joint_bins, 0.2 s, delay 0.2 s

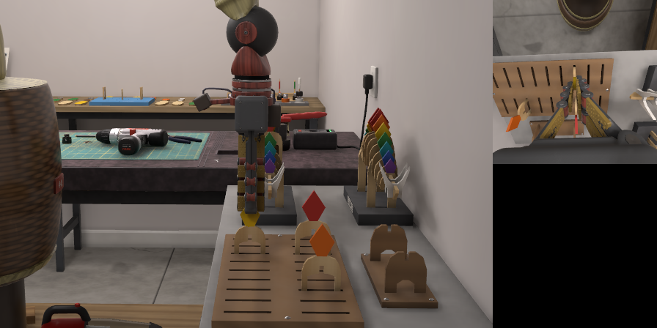R joints 15 27 36 91 0 25 -13, 553 -138 90, 0 0 -100, 3 100 0, 5. Torso joints 414. Camera 527 -1311 382, 2 98 -19, 100 -2 0

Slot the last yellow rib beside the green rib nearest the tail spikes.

124 115 123 134 128 139 132 0 128
